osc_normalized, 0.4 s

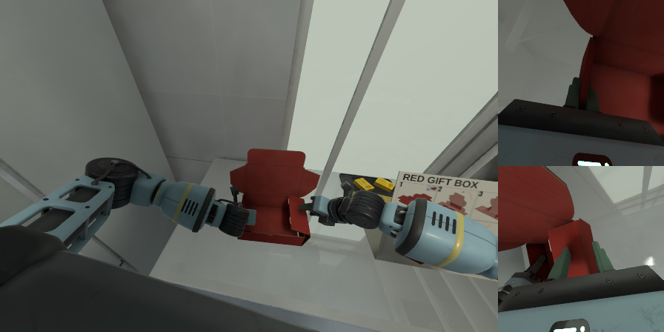R 508 -98 89, 42 48 -77, 11 -87 -48, 42. L 477 138 29, 62 9 -78, 14 -99 -1, 9. Base. Head 14 40. Camera 115 20 596, 74 19 -65, 24 -97 0

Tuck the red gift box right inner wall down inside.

[-0.022, 0.127, -0.067, 0.201, -0.017, -0.020, 0.24, 0.000, 0.000, 0.000, 0.000, 0.000, 0.000, 1.00, 0.000, 0.000, 0.000, 0.000, 0.000]
